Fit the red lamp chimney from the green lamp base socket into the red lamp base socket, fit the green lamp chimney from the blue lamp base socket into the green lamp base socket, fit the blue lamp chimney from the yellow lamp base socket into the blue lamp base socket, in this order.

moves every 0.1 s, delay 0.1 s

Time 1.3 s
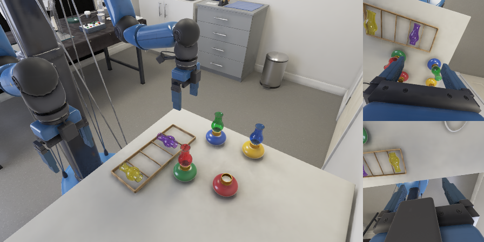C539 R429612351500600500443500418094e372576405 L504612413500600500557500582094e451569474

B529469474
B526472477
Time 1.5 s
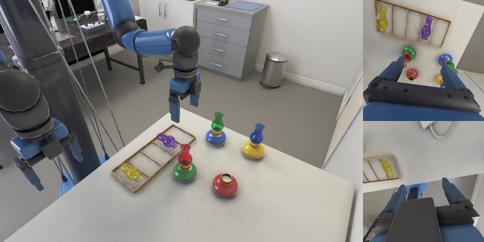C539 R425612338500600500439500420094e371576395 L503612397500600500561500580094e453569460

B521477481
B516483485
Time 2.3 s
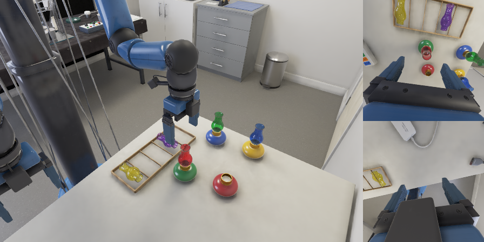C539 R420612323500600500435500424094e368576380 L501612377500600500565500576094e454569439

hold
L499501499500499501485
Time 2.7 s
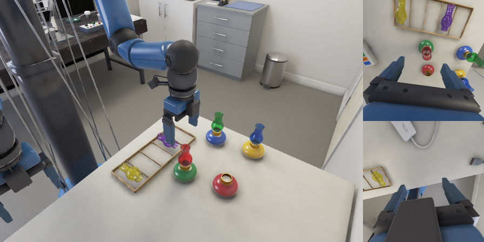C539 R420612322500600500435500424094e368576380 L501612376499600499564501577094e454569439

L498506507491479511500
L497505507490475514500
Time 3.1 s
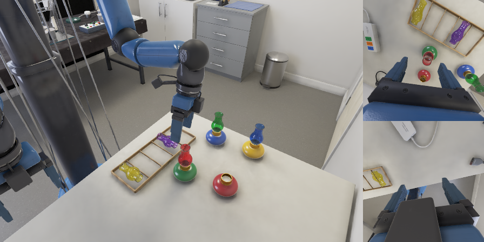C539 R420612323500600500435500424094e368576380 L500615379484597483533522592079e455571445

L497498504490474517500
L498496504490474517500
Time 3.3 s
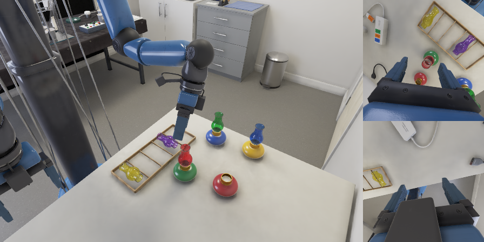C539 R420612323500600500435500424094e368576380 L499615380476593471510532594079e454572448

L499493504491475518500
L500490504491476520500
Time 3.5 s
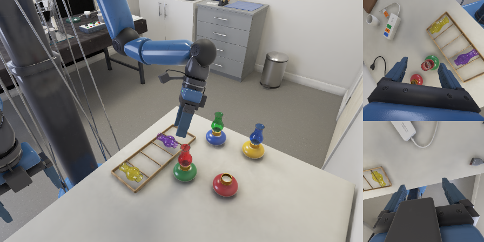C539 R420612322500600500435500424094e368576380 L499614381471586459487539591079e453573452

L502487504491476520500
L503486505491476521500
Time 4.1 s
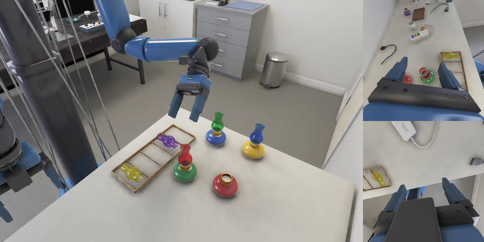C539 R420612323500600500435500424094e368576380 L501604384466557426426532559079e449575460

L509477511490480523500
L509477511489482523500
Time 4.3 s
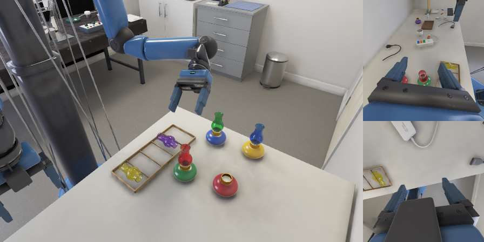C539 R420612323500600500435500424094e368576380 L503599387470546416413522543079e446575462

L509479511490486520500
L507483509492490515500
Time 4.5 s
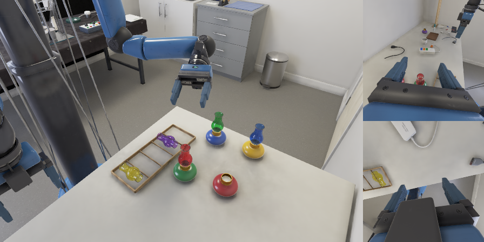C539 R420612323500600500435500424094e368576380 L505594389474534409405509530079e444576464

L504491505496494508500
L501498501499498503500
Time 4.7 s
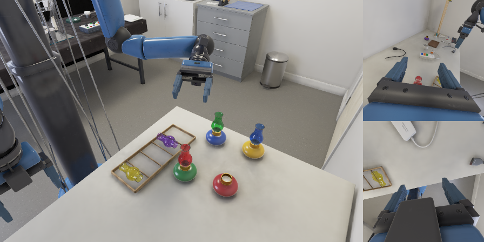C539 R420612323500600500435500424094e368576380 L507590391477527406403501524079e443576465

L500500500
hold
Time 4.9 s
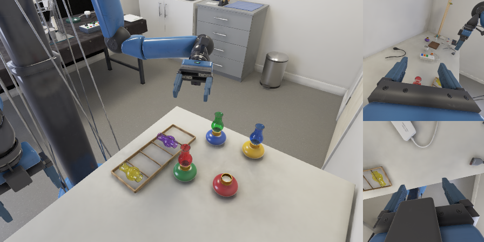C539 R420612323500600500435500424094e368576380 L507590391478526406403500523079e442576465

hold
R500503500e500503500 L500503500e500503500
R500509500e500509500 L500509500e500509500
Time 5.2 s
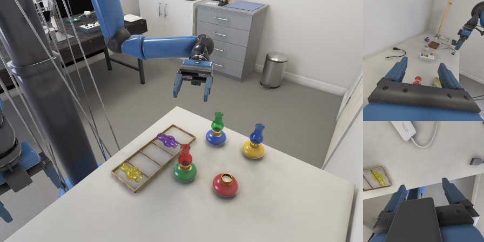C539 R420612323500600500435500424094e368576380 L507590391478526406403500523079e442576465

R500515500e500516500 L499515500e500516500
R500520500e500520500 L500520500e499520500
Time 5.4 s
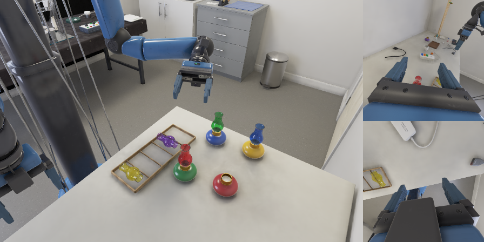C539 R420614323500600500435500424094e368578380 L507592391478526406403500523079e442578465

R500524500e499521501 L500525500e500521500
R500525500e499521501 L500526500e500520500
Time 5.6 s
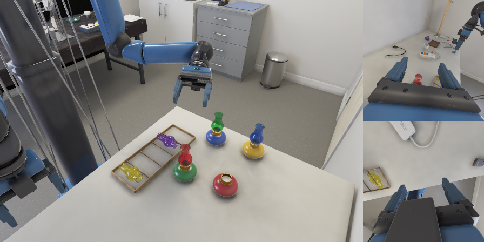C539 R420619323500600500435500424094e368582380 L507597391478526406403500523079e442582465

R500523500e499520501 L500522500e500520500
R500519500e500520500 L500518500e500520500
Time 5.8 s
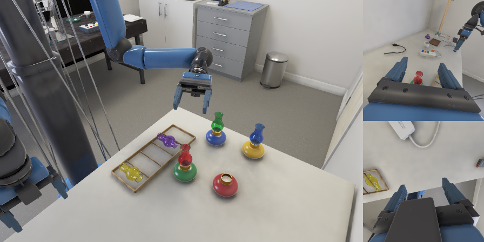C539 R420626323500600500435500424094e368589380 L507604391478526406403500523079e442589465

R500518500e500520500 L500518500e500520500
R500519500e500520500 L499520500e500520500
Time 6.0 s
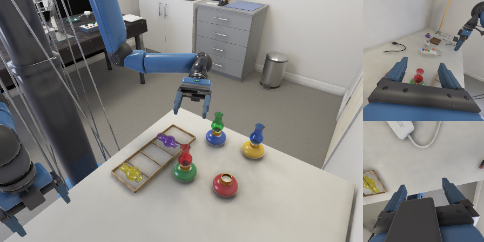C539 R420629323500600500435500424094e368591380 L507607391478526406403500523079e442591465

R500520500e500520500 L500520500e500520500
R500520500e500520500 L500520500e500520500
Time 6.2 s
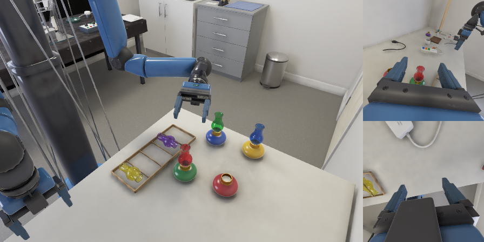C539 R420633323500600500435500424094e368595380 L507611391478526406403500523079e442595465

R500519500e500520500 L500519500e500520500
R500520500e500520500 L500520500e500520500
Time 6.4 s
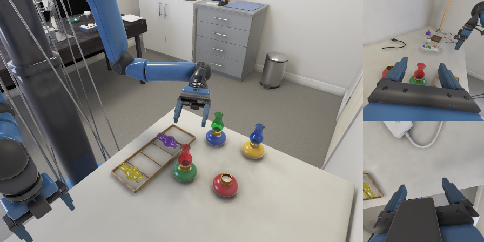C539 R420638323500600500435500424094e368600380 L507616391478526406403500523079e442600465

R499520500e500520500 L500519500e500520500
R499519501e500520500 L500519500e500520500
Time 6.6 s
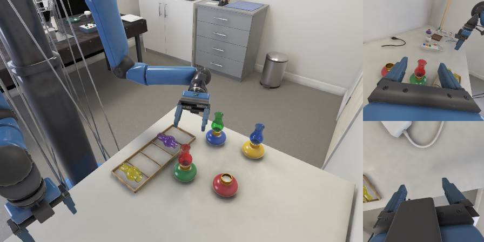C539 R420642322500600500435500424094e368604380 L507621391478526406403500523079e442604465

R500519501e500520500 L500519501e499520500
R500517500e501520499 L500517501e499520500
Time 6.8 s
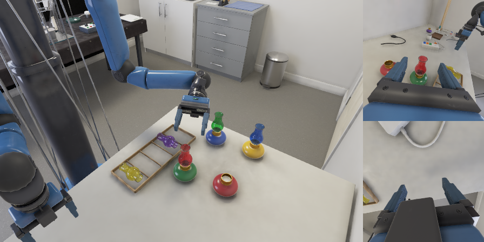C539 R420647323500600500435500424094e368609380 L507625391478526406403500523079e442609465

R500512500e501519498 L500512500e500519500
R500505500
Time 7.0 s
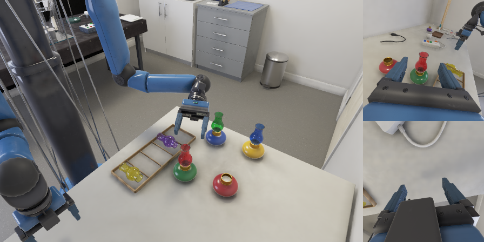C539 R420651323500600500435500424094e368613380 L507629391478526406403500523079e442613465

L499501500
hold
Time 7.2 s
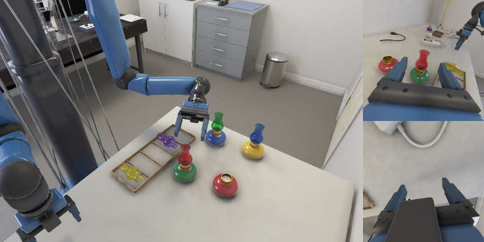C539 R420652323500600500435500424094e368616380 L507630391478526406403500523079e442616465

hold
hold
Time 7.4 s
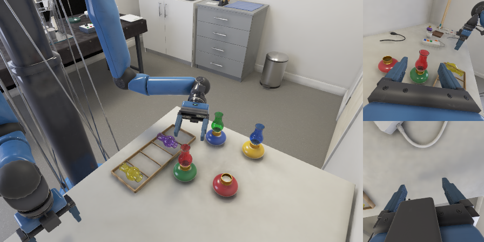C539 R420652323500600500435500424094e368616380 L507630391478526406403500523079e442616465

L498512490499500500500
L496523479
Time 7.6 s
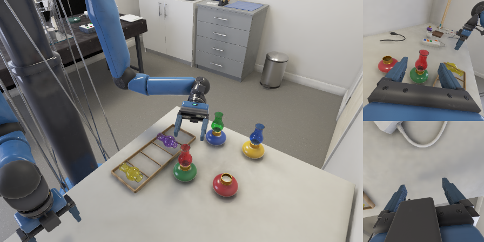C539 R420652323500600500435500424094e368616380 L507630391478526406403500523079e442616465

L495526475
L495523476
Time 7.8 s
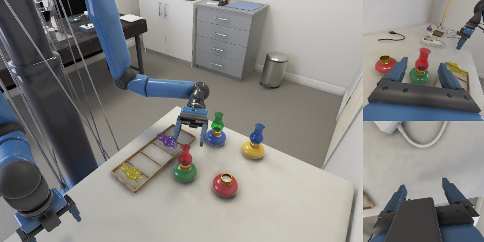C539 R420652323500600500435500424094e368616380 L506635387477525406403500523079e442616465

L495517478
L495512480
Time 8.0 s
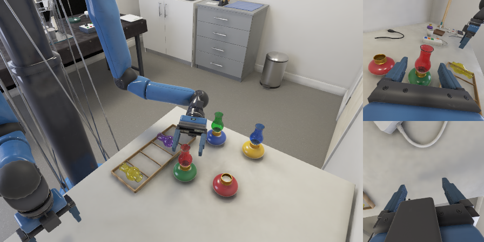C539 R420652323500600500435500424094e368616380 L505640381477525406403500523079e443616464

L495508481
L496506482
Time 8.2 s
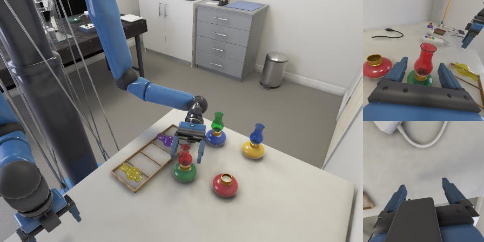C539 R420652323500600500435500424094e368616380 L503643377477525406403500523079e444615463

L497504488
hold
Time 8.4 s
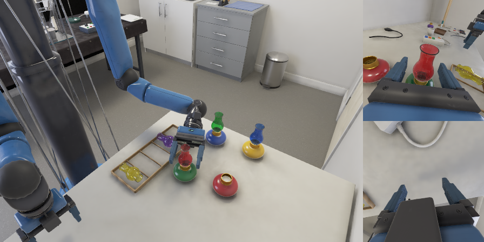C539 R420652323500600500435500424094e368616380 L502645372477526406403500523079e445615461

hold
L500499501500500500460
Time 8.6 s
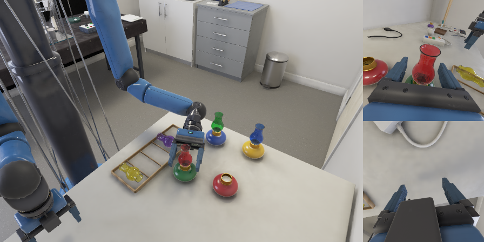C539 R420652323500600500435500424094e368616380 L502645371478526406403500523079e445615461

L500499501500500500460
L500500500500500500460
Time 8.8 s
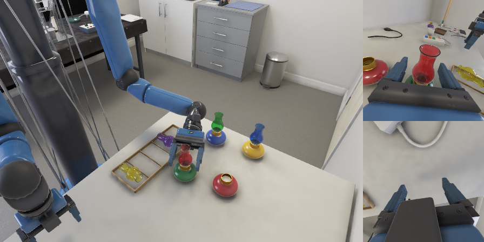C539 R420652323500600500435500424094e368616380 L502645371477526406403500523079e445615461

hold
L500500500500500500460
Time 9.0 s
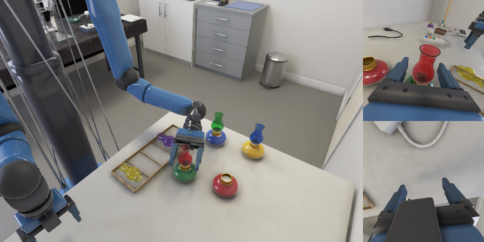C539 R420652323500600500435500424094e368616380 L502645371477526406403500523068e445615462

L500499500500500500460
L500499500500500500460
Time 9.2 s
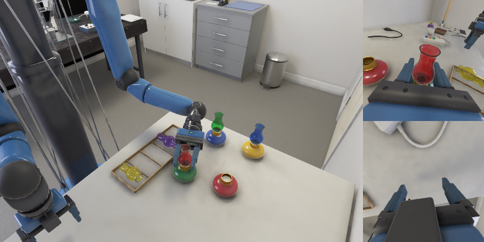C539 R420652323500600500435500424094e368616380 L502645371478526406403500523047e445615461

L500500500500500500490
L500499500500500500490
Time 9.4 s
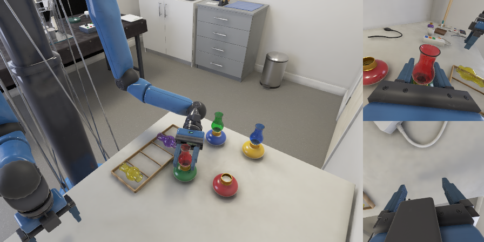C539 R420652323500600500435500424094e368616380 L502645371477526406403500523047e445615461

L500495500500500500490
L500491500
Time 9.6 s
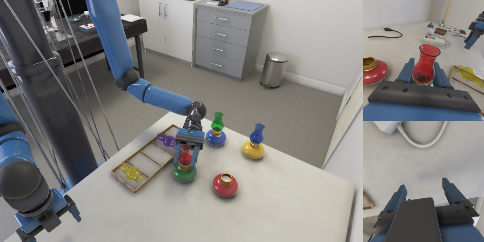C539 R420652323500600500435500424094e368616380 L502645371478526406403500523047e445615461

L500489501
L500486501
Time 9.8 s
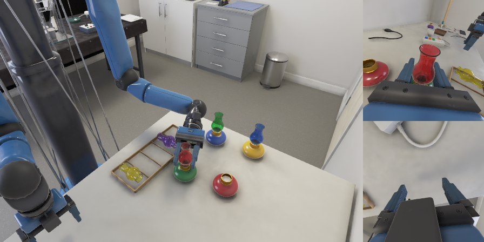C539 R420652323500600500435500424094e368616380 L502642371477526406403500523047e445615462

L500483500
L500482500
